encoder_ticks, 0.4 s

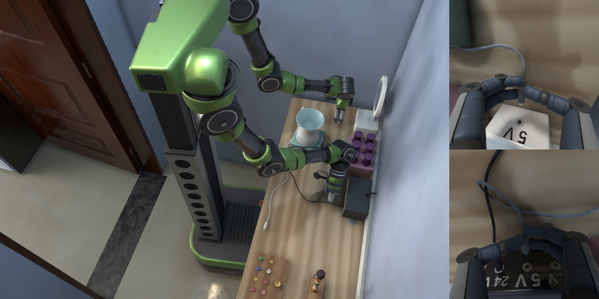R joints -30 17 54 -30 -97 -50, 460 -64 847, -3 1 -100, 12 99 0, 2, tips 0 -9 124, 12 9 130, -12 11 131. L joints 13 9 66 -25 -66 -105, 491 329 846, -4 -25 -97, 18 95 -25, 2, tips 0 7 123, 12 -10 130, -12 -14 130. Torso joints 828. Base. Camera 282 -830 2318, -17 53 -83, 98 16 -10
1710,2237,2662,1705,944,1476,2,0,-9,124,12,9,130,-12,11,131,2200,2148,2803,1762,1298,850,2,0,7,123,12,-10,130,-12,-14,130,828,0,0,2048

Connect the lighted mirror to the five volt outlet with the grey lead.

1737,2302,2565,1699,977,1454,0,0,7,113,12,-7,119,-12,-7,119,2200,2147,2805,1762,1297,850,0,0,-6,114,12,6,119,-12,4,119,828,0,0,2048
